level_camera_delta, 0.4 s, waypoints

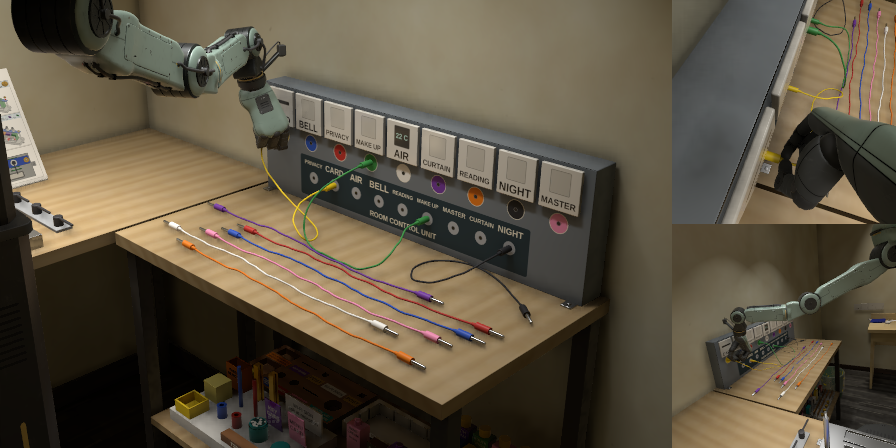R -159 679 2090, -12 78 61, 49 58 -65, 0, tips 21 46 128, 25 64 131, 8 54 76, -13 52 67. Camera 1620, 0 39 92, 100 0 0

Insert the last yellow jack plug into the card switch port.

R490487485499496499510t501488502i498514500m500498512r500498510
